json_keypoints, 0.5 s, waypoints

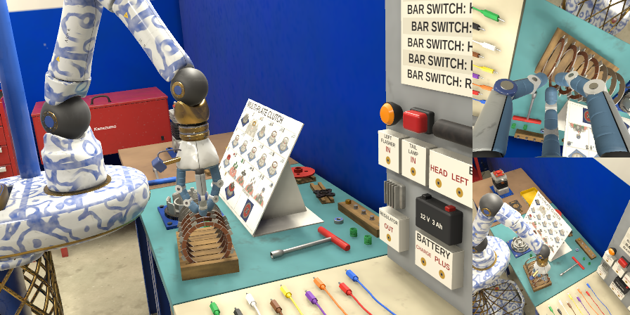R 307 -269 955, -1 1 -100, 13 99 1, 13, tips 0 -15 147, 13 7 147, -13 7 147. Base. Camera 115 -1289 1355, 25 93 -28, 95 -28 -9
{"arm": {"points": [308.0, -269.4, 1074.7, 305.2, -285.0, 954.7, 309.5, -252.3, 954.8], "thumb": [0.0, -14.8, 146.8], "index": [12.7, 6.9, 146.5], "middle": [-12.5, 7.0, 146.6]}, "base": [0.0, 0.0, 0.000]}

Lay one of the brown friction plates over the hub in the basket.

{"arm": {"points": [308.8, -266.1, 1045.8, 306.7, -282.6, 925.8, 311.0, -249.5, 925.8], "thumb": [0.0, -13.4, 146.8], "index": [11.9, 6.4, 146.6], "middle": [-11.7, 6.5, 146.7]}, "base": [0.0, -0.1, 0.000]}
